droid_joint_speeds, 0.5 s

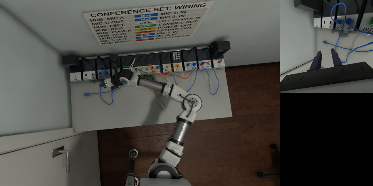R joints 29 90 -96 102 112 -46 38, 687 341 151, -9 68 -73, 40 -65 -65, 31. Torso joints 673. Base. Camera 489 109 1319, 13 1 -99, 4 -100 0

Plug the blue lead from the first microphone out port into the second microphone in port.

[-0.08, 0.03, -0.21, 0.02, 0.14, 0.33, 1.03, 0.72, -0.001, 0.000, 0.000, 0.000]
